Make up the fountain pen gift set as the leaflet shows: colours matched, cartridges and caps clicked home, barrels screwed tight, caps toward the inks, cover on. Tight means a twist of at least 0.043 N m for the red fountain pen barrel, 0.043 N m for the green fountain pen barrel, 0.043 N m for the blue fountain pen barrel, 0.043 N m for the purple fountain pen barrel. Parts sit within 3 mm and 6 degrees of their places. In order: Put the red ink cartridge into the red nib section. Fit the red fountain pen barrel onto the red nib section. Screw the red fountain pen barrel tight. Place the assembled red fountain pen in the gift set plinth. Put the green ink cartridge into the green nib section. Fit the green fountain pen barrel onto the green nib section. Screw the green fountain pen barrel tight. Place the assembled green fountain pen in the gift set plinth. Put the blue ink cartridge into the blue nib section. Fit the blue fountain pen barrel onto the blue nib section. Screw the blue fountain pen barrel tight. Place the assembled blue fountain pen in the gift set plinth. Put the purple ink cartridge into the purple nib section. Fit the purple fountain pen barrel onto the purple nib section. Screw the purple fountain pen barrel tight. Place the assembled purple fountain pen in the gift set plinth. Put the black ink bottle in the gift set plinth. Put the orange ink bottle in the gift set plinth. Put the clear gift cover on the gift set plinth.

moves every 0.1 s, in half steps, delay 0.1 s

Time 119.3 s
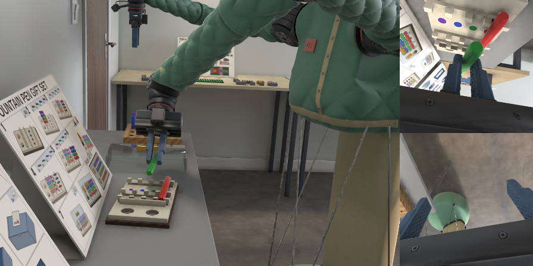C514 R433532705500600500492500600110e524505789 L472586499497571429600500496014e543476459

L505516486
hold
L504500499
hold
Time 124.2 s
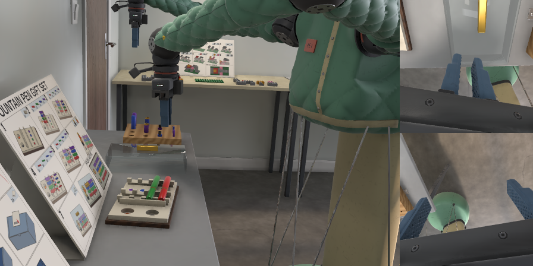C514 R433532705500600500492500600110e524505788 L476573553504600499511500599017e547481454

L508490613501410504500e434494567
L508490613501410504500e434488575
L508488611499412502500
L508488611499412502500
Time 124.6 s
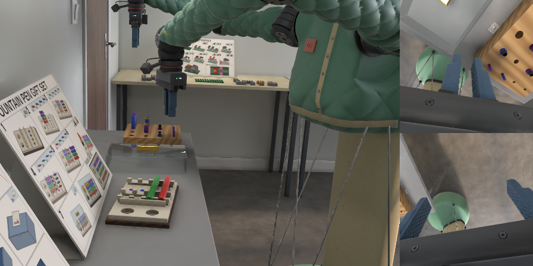C514 R433532705500600500492500600110e524505789 L477572578502600501447501585017e533477469

L509492607499414502500
L509500599499418502500e443496588
L507518574500438502500e454506573
L505534546500462502500
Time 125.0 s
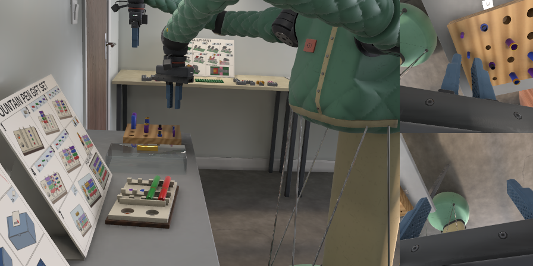C514 R433532705500600500492500600110e524505788 L478571600501600499408501539017e521474487

L503534520500482502500
L503526503
L503512497
L504502499
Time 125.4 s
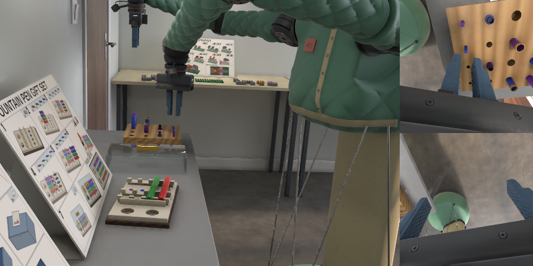C514 R433532705500600500492500600110e524504788 L478579604500600499404500527017e516477493

hold
hold
L502504500500500500503
L502514500
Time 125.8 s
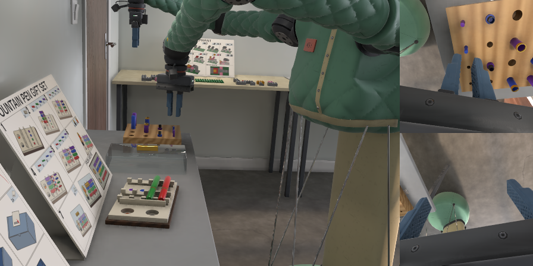C514 R433532705500600500492500600110e524504789 L478579605500600500404500527017e516478493

L502530500
L502542501
L502546501e487536513
L502540500e489528513
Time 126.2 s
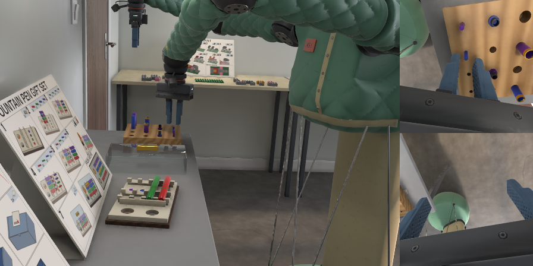C514 R433532705500600500492500600110e524504788 L478588605500600500404500527020e514483494

L503528497e491524513
L504512499e495516505
Le497512503
hold
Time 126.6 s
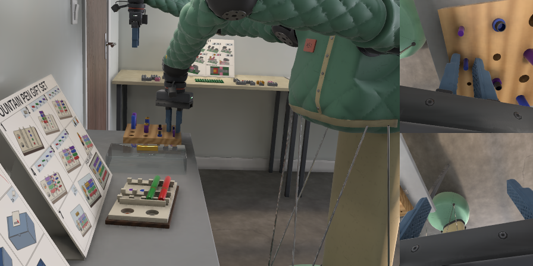C514 R433532705500600500492500600110e524505788 L478592605500600500404500527020e514486495

hold
hold
L502498500500500500480
hold
hold
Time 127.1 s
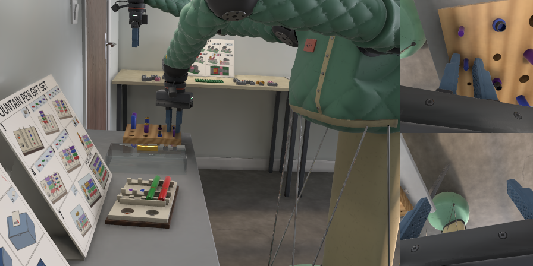C514 R433532705500600500492500600110e524505788 L478592605500600500404500527014e514486495

hold
hold
L502490500
L502480500
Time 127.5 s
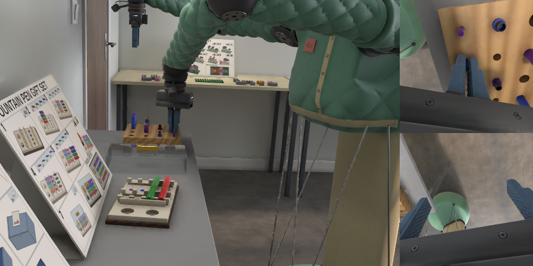C514 R433532705500600500492500600110e524505788 L478592605500600500404500527005e514485495

L501462498
L501448496e504478499
L493448487e507476494
L484460477e508486490
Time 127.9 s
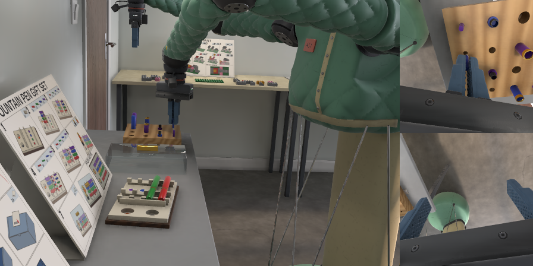C514 R433532705500600500492500600110e524504788 L478583604500600500404500527005e516480493

L471474464e509498486
L463490455e509510479
L467502456e506516484
L474508467e502516491
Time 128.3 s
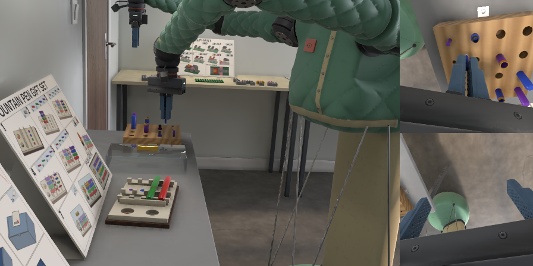C514 R433532705500600500492500600110e524505788 L470580595500600500404500527005e519479488

L488510482e496518501
L496506493e495516503
Le494510508
hold
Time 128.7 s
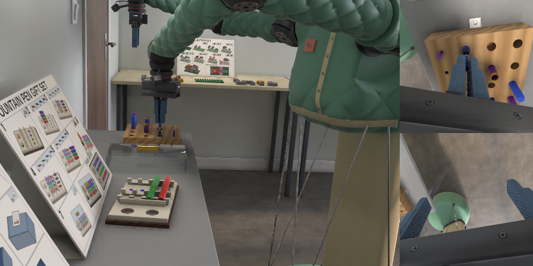C514 R433532705500600500492500600110e524505789 L468582593500600500404500527005e519481487

hold
L504500499
L503504497
L501510498
L502516500
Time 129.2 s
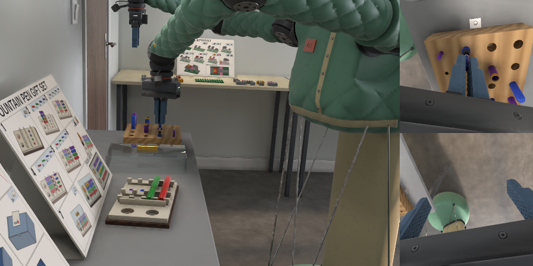C514 R433532705500600500492500600110e524505788 L468583593500600500404500527005e519481487

L502520500
L503520497
L503522497
L501524498
